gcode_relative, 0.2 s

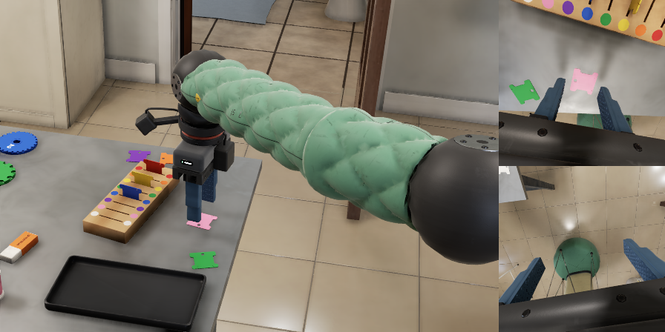R 610 -199 300, 0 0 -100, 0 -100 0, 110. L 794 165 35, 0 0 -100, -29 -96 0, 46. Camera 698 1195 772, 2 -84 -54, -100 -6 5

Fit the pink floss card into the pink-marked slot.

T1 G91 G1 X0.0 Y-0.1 Z0.0
T2 G91 G1 X-0.4 Y-1.1 Z-0.3
